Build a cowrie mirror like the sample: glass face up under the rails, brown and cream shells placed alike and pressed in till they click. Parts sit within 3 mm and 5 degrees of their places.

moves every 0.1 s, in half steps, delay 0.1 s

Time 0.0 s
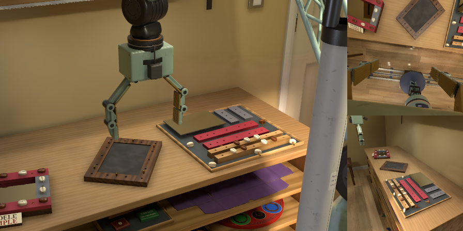C526 R483657547500600500588500548176e541481500

hold
R507506518500506500500
R518516543500514500497
R527526572500520500500
R533530588500526500500
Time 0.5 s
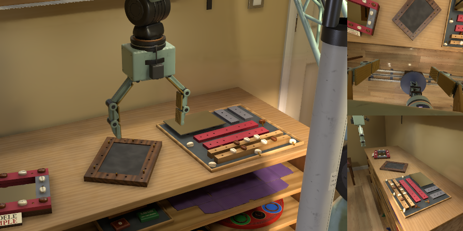C526 R486660555500600500591500541173e541483506

R536532595500530500500
R539534598502530499496
R539534598504530499500
R539534598504530499500
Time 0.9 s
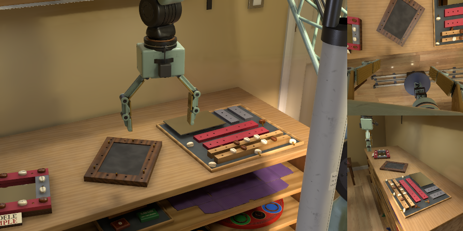C526 R493667576500600498598501520169e541490521

R537532600504530499500
R536534598504530499496
R536536598504530499500
R537534600504530499500
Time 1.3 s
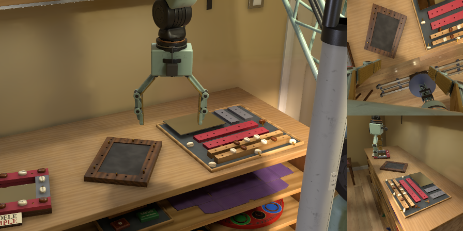C526 R501674596500600498600500498165e543498536

R537534600504530499500
R539534598504530499496
R539534598504530499500
R537536600504530499500
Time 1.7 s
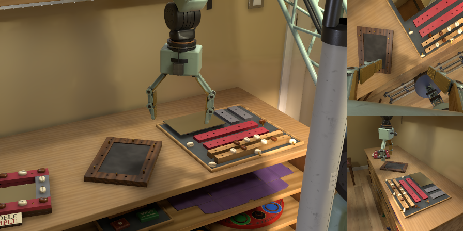C526 R509681617500600498597500476161e546507551

R536534598504528499500
R537534600507530499497
R537534600507530499500
R537534600504530499500
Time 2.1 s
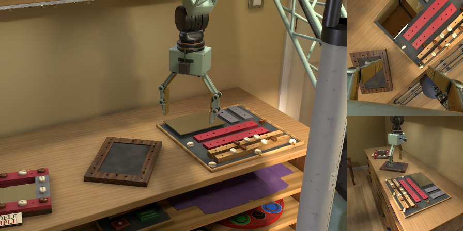C526 R516688638500600498589500455158e550518564

R537534600504530499500
R537536600504530499496
R536534598506530500500
R533536601506530500500
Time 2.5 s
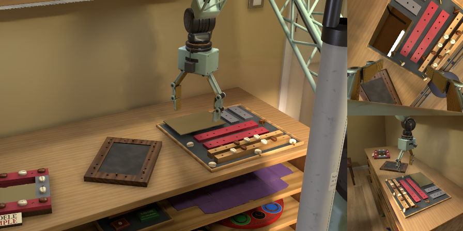C526 R524695658500600498577499437154e554532578

R524538600504530499500
R513544599504530499496
R498550596506530498500
R484550587507530499500
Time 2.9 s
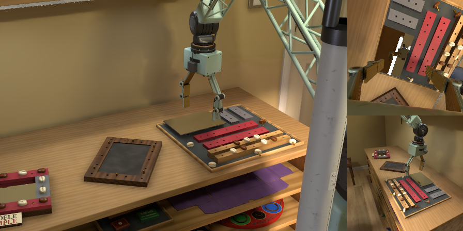C526 R527704679500600497561498421150e556550590

R476540570507524499500
R477526553506516500500
R482512531506510500500
R489510512
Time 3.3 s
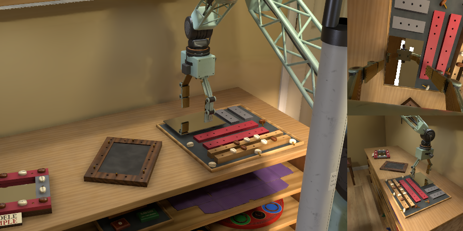C526 R523710690500600498550498413150e553563596

R494508502
R497504500
hold
R500500500
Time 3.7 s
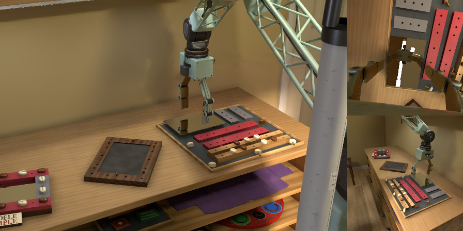C526 R522711690500600500550500413150e553563596

hold
hold
hold
R499516498
R499532498
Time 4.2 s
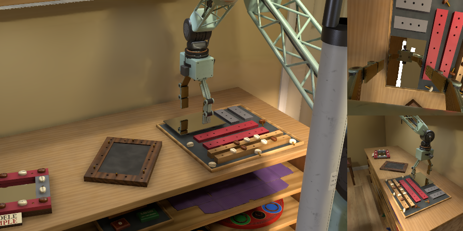C526 R523712690500600500550500413150e553563596

R500540500
R500532500
R500516500
hold
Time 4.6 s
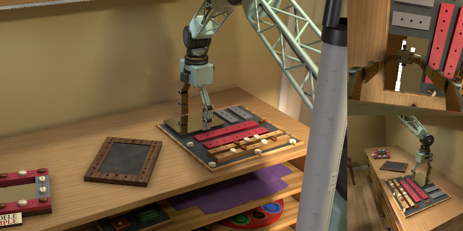C526 R522719690500600500550500413150e552568598

R500498500
R500500500501500502483
hold
R500498500500500500500
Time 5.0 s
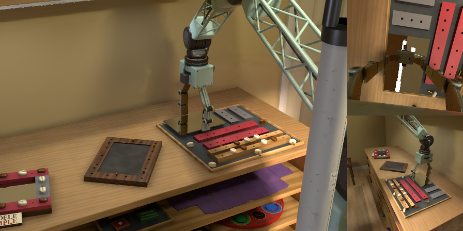C526 R523719690500600500550500413145e553567598

hold
hold
hold
R500500500500500500493
hold
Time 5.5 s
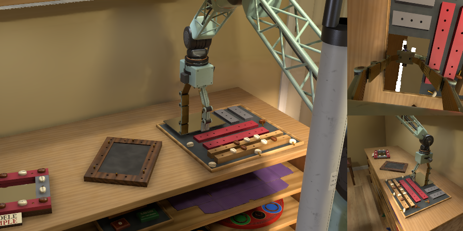C526 R522718690500600500550501413137e553567597

R500500500500500500504
hold
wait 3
R499480498
R495460494500498500500
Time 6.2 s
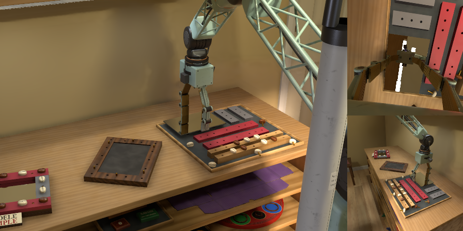C526 R522718690500600500550501413137e553566597

R476452475500490500500
R454464452499482498500
R436480434499474498500
R427488423499470498500
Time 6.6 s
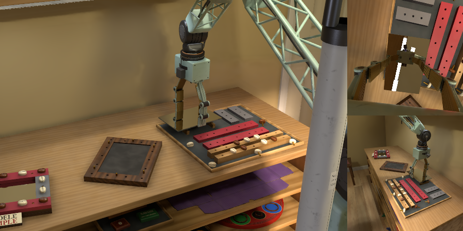C526 R514710681499600501560501420137e548556591

R423498418497470500500
R422500417497470500500
R424498420497470500500
R424496420497470500500
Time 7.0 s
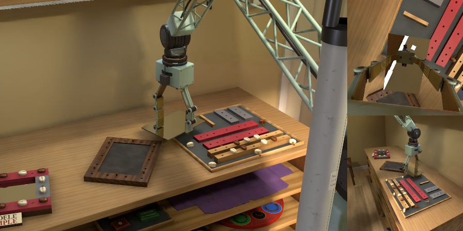C526 R498710664500600502576501435137e537549582

R424498420496470501500
R423496418496468501500
R423498418497468500500
R423498421497470500500
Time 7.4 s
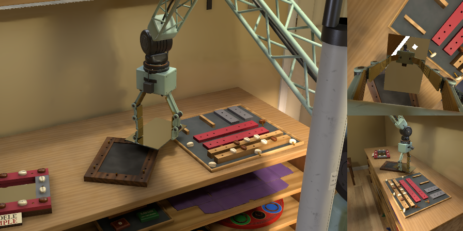C526 R482710647500600501589500455137e526544573

R421498420498470501500
R424498420498470501500
R428500422498472501500
R433502431497474500500
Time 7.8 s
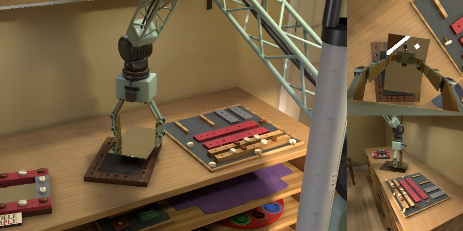C526 R466710630500600502597500475137e516540563

R453510451496482501500
R474516472496490501500
R491518492497496503500
R499512498
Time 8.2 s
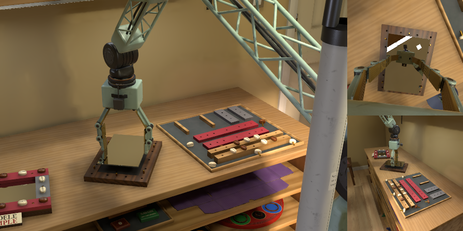C526 R460713623501600500599499485137e510542561

R501506502
R500502500
hold
R500500500
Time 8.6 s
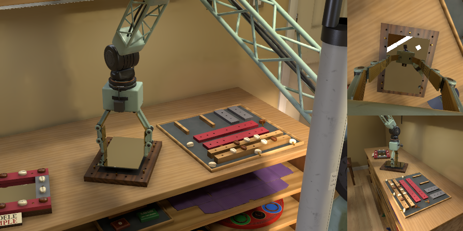C526 R460714623500600500599500485137e510543561

hold
hold
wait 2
R500502500
R500512500
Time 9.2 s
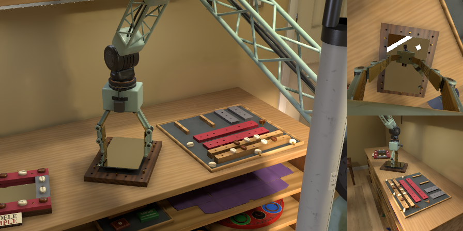C526 R460715623500600500599500485137e510543561

R500520500
R500520500
R500514500
hold
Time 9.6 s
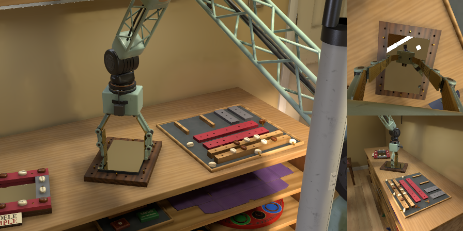C526 R460719623500600500599500485137e509546563

hold
hold
hold
R500500500500500500511
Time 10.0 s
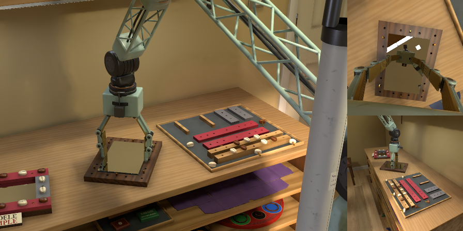C526 R460719623500600500599500485137e509546563

hold
hold
hold
R500498500
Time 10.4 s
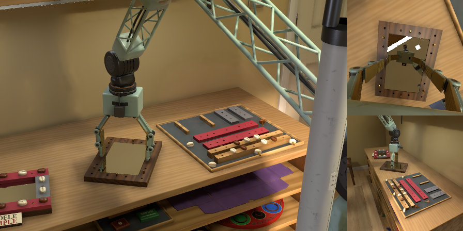C526 R460719623500600500599500485149e509546563

R500482500
R503462500500502500496
R514448507500504500500
R530448517500508500486
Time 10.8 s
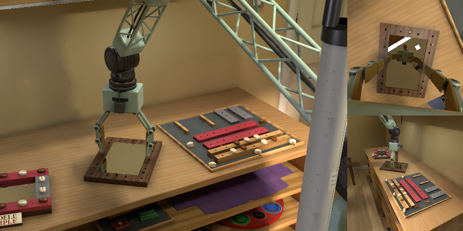C526 R461712623500600500599500483145e511541561

R557466533500514500500
R580484545499522498488
R594496552497526500500
R595500553500526500487
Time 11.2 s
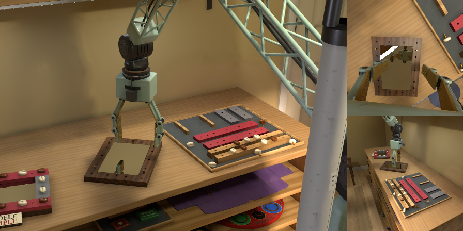C526 R475708632500600500595500469124e522537565

R595500553500524500500
R593500554500524497488
R595500553500526497500
R595500553502526499488
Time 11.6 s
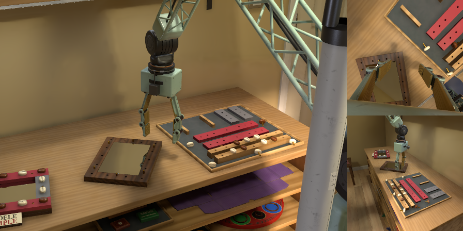C526 R495708643499600500588501452103e534537573

R595502553502526499500
R595500553500526497487
R594500552500524497500
R593500554502524499488
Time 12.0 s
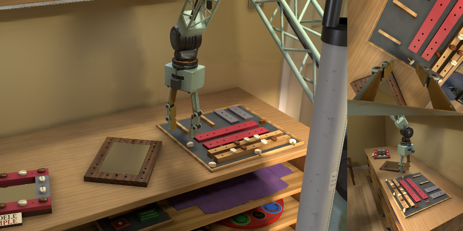C526 R515708655499600499577500437081e547538580

R593502554502526499500
R592500553502526499488
R594500552502526496500
R595500553502524496489
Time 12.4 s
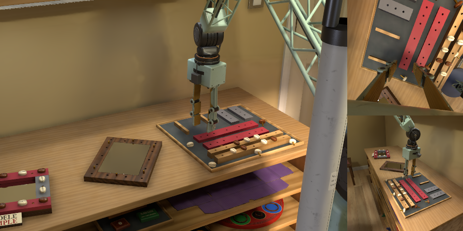C526 R535708666499600499564500423060e560541586

R591500551502524499500
R584502547502522499497
R561506535503516497500
R534508521503510497500
